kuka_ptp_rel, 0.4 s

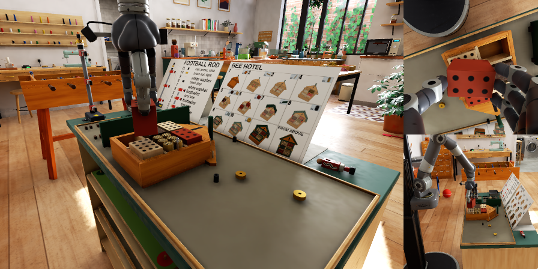R joints 23 21 45 128 -35 44 -36, 450 120 201, 0 2 -100, 47 88 2, 76, tips 0 -50 176, 30 48 178, 0 49 178, -30 48 178. Torso joints 767. Camera 186 -328 309, 67 65 -36, 69 -72 0

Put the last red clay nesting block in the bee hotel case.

PTP_REL {A1 -6.78, A2 6.04, A3 1.86, A4 -3.18, A5 -7.26, A6 1.10, A7 -3.15}
GRIP(60.3)
